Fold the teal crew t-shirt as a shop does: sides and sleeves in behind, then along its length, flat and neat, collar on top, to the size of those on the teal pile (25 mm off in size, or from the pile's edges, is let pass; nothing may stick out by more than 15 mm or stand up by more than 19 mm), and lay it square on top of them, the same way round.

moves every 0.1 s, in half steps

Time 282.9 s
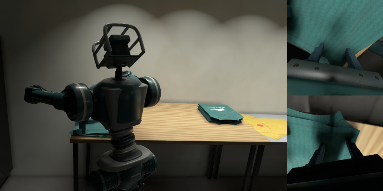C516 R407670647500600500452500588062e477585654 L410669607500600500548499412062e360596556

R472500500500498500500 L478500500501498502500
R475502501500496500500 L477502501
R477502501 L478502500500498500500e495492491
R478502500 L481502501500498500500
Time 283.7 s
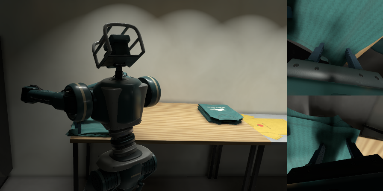C516 R400671647500600501449499586062e470588650 L404669607500600499550499413062e358594552

hold
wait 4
R492500501 L496502500
R487500499 L491502499
R486502497 L491502499
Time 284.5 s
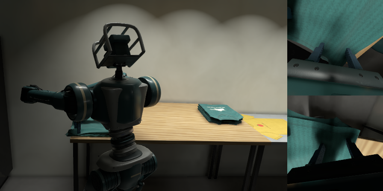C516 R398670647500600501450499586062e469588649 L403669607500600499550500413062e358594551

R491500499 L494500500
R496496500 L496496501
R498492501 L498492501
R498486501 L500486500
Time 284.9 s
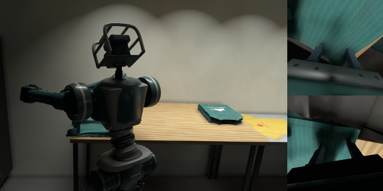C516 R397669647500600501450499586062e468588648 L402668607500600500550500413062e357594551

R500480500 L500480500
R500472500 L499474498500498500500
R498468501 L497470499
R496462500 L496464500
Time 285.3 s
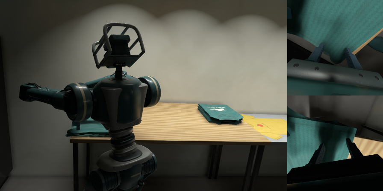C516 R397663647500600501449499586062e469585649 L402662607500600500551500414062e357591550

R495460498 L496464500
R496472500 L497476499
R498490501
L500500500
hold
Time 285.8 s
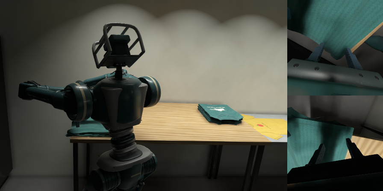C516 R396659647500600500450499586062e469582648 L401658607500600500551500414062e356589549

hold
B499502500
B499506500
L500500500 B500511500
B500516500
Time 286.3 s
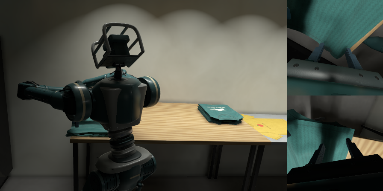C516 R395659645499600500450499586062e467582647 L400658605500600500551500414062e354589548

B500521500
B499525500
B499528500
B499531500
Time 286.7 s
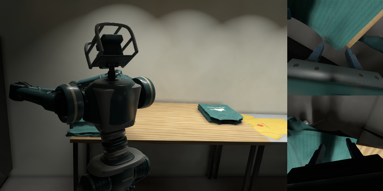C516 R387659639500600500450499586062e459582640 L392658599500600500551500414062e347589541

B500533500
B500535500
B499537500
B499538500
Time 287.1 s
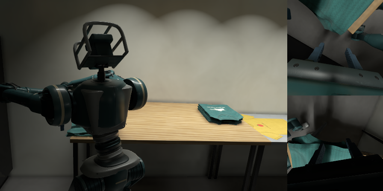C516 R375659629500600500450499586062e448582631 L381658589500600500551500414062e335589532

B499539501
B499538501
R500500500 B499537500
B499536500
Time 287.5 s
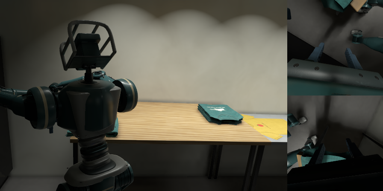C516 R363659618500600501449499586062e436582620 L368658578500600500551500414062e323589521

B499534500
B499531500
B500528500
B500525500
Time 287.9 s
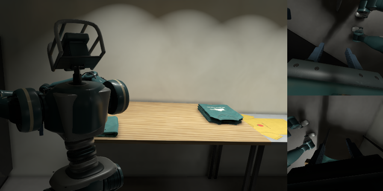C516 R353659610500600501449499586062e425582612 L358658570500600500551500414062e313589512

B500521500
B499517500
B499512500
B500507500
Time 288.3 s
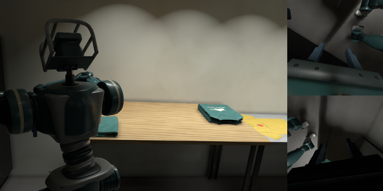C516 R347659605500600501449499586062e420582607 L352658565500600500551500414062e307589507

B501503500
B506505500
B515511500
B526518500
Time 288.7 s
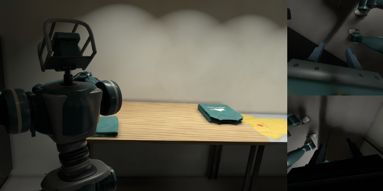C516 R344658605499600501449499586062e416582607 L349658565500600500551500414062e303589508

B536525500
B543530500
B546533499
B548534499
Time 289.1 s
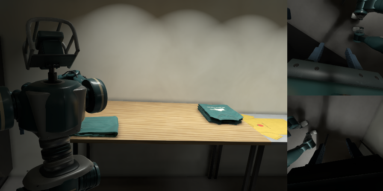C516 R323659611500600501449499586062e396582613 L329658571500600500551500414062e284589514

B547533499
B544531500
B538527500
B530521500
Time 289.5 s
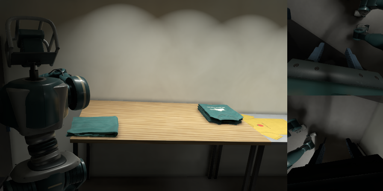C516 R301659617500600500450499586062e374582619 L306658578500600500551500414062e261589520

B520514500
B510507500
hold
hold
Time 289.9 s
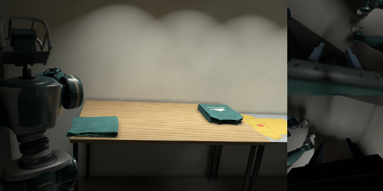C516 R295659619500600500450499586062e367582621 L300658579500600500551500414062e255589522

hold
hold
hold
R522500513496490495504 L522500502496490495503
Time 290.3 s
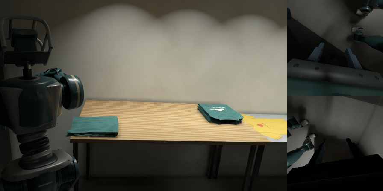C516 R295659619500600500450499586062e368582621 L300658579500600500551500414062e255589522

R542500526493482492507 L544500502493482492506
R554502533490478491500 L555502504490478491500
R553502531489476489503 L555502504490476491504
R552502529489476489500 L553502503491476488500
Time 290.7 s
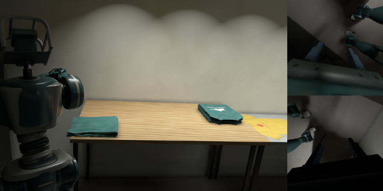C516 R305659625506600495437508578072e374583625 L310658580507600494563491423072e258591528

R550502530491478488503 L551502504491478488503
R550502530491478488500 L552504506491478488500
R550502530491478488504 L552504506492478490503
R551502527489478489500 L551504504492476490500
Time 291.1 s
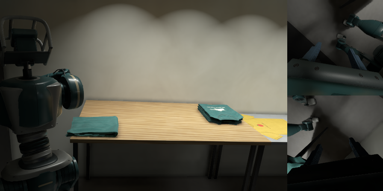C516 R316659632516598490427519565079e379584628 L321659581516598489574481435078e262594533

R551502525489476489503 L552504506491476488504
R548502524491476488500 L550504506491478488500
R547504522491478488503 L550504506490478491503
R549504522492478490500 L549504505490478491500
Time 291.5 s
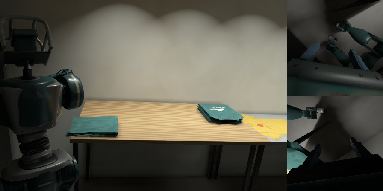C516 R326660637525596486418529550085e383585630 L332660582525596486582471450085e266597538

R548504520491478488500 L548504507491478488500
R548504518492480484500 L550504508493480481500
R548504518493482477504 L550504508495480476504
R550504519496482474500 L549506511497482475500
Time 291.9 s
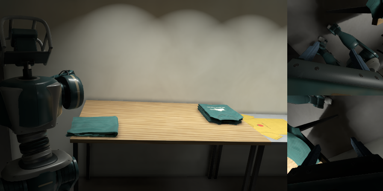C516 R337661641538591485416541535089e385587631 L342661584539591486584459465089e269603539

R550506517496482474500 L550506513497482475500
R550508517497482475500 L549506515496482474500
R548508518496482474504 L549508515496482474503
R546508519496482474500e483506494 L546510514496484474500
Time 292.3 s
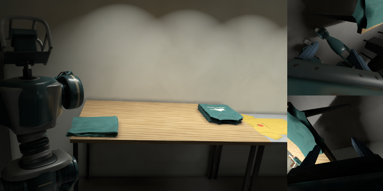C516 R347662645556582489421557523093e383588630 L353662587556582489579443477092e271611539

R546510519496482474500 L547510516496482474500
R545508517497484475500 L545508517497482475500
R546510514496484474503 L545508517495482476504
R544510515496482474500 L545510517494482474500
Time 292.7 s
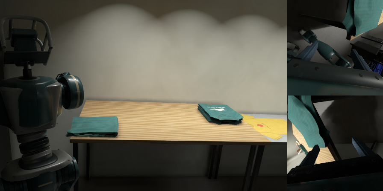C516 R357664648572569495431572512096e381591629 L363664590571570495569429488096e274620538

R543510516497482475500 L544510515496482474500
R542510514495482476500 L542508514497482475500
R541508512494482474504 L541508512497482475504
R540508510496482474500 L539508513496482474500
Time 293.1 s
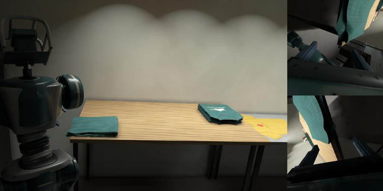C516 R366666651583555503445584501100e380594628 L372666593583555503555417499100e279629535

R538508509497484475500 L539508511497484475500
R536510505499490486500 L537508507499490486500
R534512504 L534510504
R534512504500500500500 L531512503
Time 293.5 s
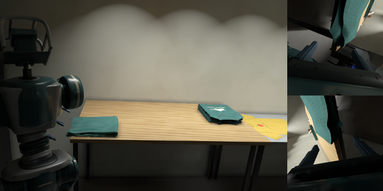C516 R374668652589545509455589495100e381596629 L380668595589545509545411504100e283635533

R532512505 L531512503
R529512504 L529512504
R527510502 L529510502
R518506502 L518506502
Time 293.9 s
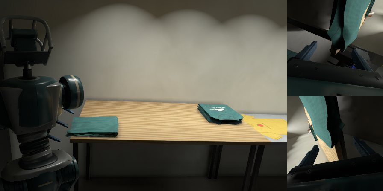C516 R380671653589545509455589495100e386596631 L386671596589546509545411504100e288637536

hold
hold
hold
hold
R513504501 L513502501
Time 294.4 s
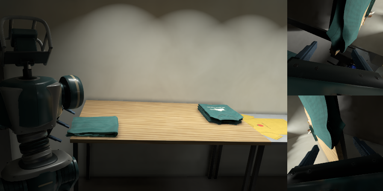C516 R381671653589545509455589495100e386596631 L387671596589546509545411504100e289637536

R527508502 L527504504
R534510504 L533504507
R532508505 L530502505499498498497
R527504504 L526500505
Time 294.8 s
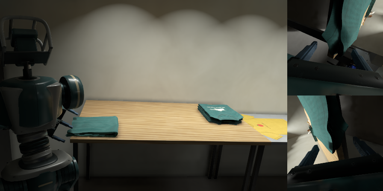C516 R387673654589545509455589495100e391596632 L393672597589545509545411505097e293637538

R525502503500500500493 L525500503500500500496
R522500502 L523498504
R520498503500500500491 L520498503500500500495
R516496502 L516496502
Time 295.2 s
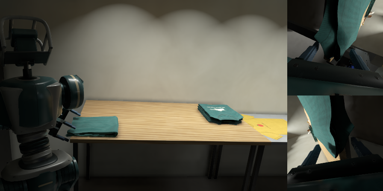C516 R392673655589545509455589495089e395594634 L398671598589545509545411505088e297637540

R511494502500500500489 L513494501500500500489
R506494500 L504494500
R500494500500500500487 L500494500500500500487
R496494500 L496494500
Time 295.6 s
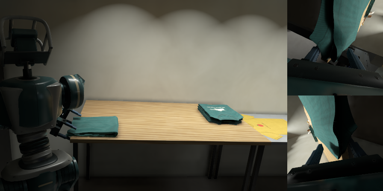C516 R393671655589545509455589495069e396593634 L399670598589545509545411505068e297637541

R496492500500500500487 L496494500500500500488
R496492500 L493494498
R494494500500500500489 L493494498500500500490
R493496498 L494496500
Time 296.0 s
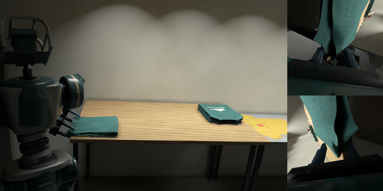C516 R392670655589545509455589495047e396592634 L398669598589545509545411505048e296636541

R495496498500500500492 L496496500500500500491
R496498500 L496496500
R496498500500500500491 L496496500500500500491
R496498500 L496498500
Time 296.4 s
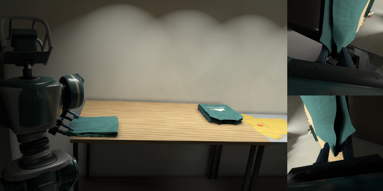C516 R391669655589545509455589495031e395592634 L397668598589545509545411505030e295636541

R496498500500500500491 L496498500500500500490
R496500500 L496500500500500500490
R496504500500500500490 L496502500500500500490
R496506500500500500490 L496506500
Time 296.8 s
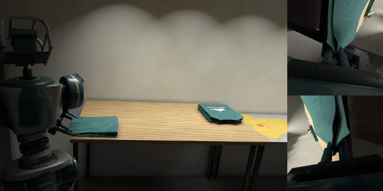C516 R390669655589545509455589495013e395592634 L396668597589545509545411505012e294636541

R496506500500500500494 L496508500500500500494
R496506500500500500494 L496506500500500500494
L496504501
hold
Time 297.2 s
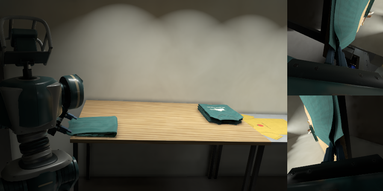C516 R390670654589545509455589495008e394593633 L395669597589545509545411505008e294636540

L500502500
hold
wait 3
R500492500 L502492499
R502482499 L504482500501500502500
